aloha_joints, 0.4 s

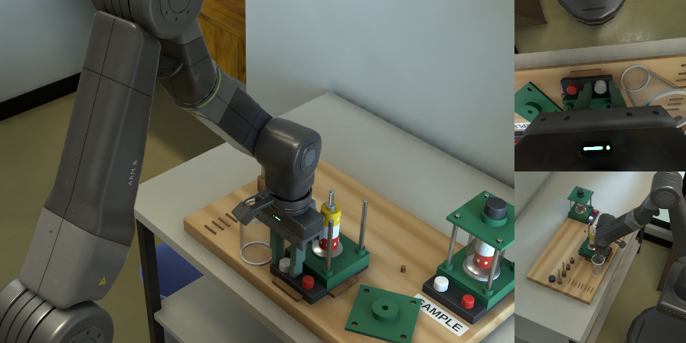R joints -12 37 102 0 41 11, 481 19 62, 0 0 -100, -1 100 0, 32. Torso joints 457. Base. Camera -182 -663 946, 53 60 -59, 75 -66 0
[-0.201, 0.643, 1.786, 0.001, 0.713, 0.194, 0.29, 0.457, 0.000, 0.000, 0.000]

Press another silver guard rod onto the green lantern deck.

[-0.203, 0.563, 1.765, 0.000, 0.815, 0.197, 0.22, 0.457, 0.000, 0.000, 0.000]
